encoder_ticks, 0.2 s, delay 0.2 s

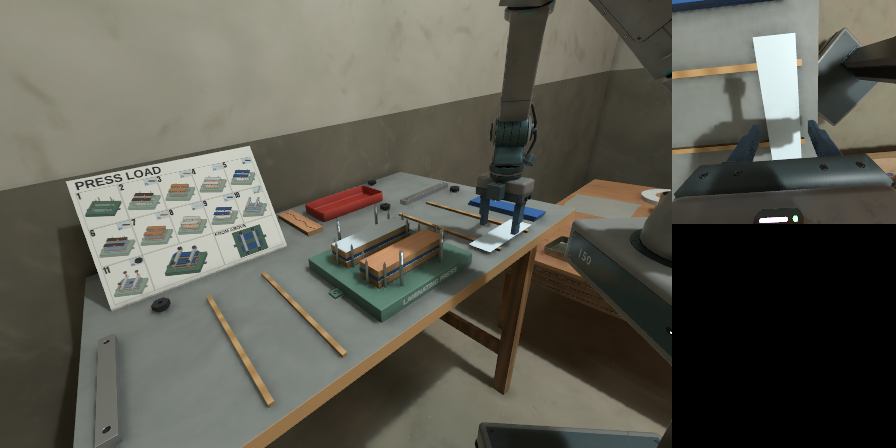R joints 36 35 -28 136 50 20 29, 229 -297 45, 0 1 -100, -68 73 1, 67. Torso joints 585. Base. Camera 507 437 404, 16 -90 -42, -99 -13 -10
2457,2441,1735,3595,2620,2276,2379,67,585,0,0,2048

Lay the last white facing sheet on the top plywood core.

2522,2480,1809,3587,2677,2227,2322,67,585,0,0,2048
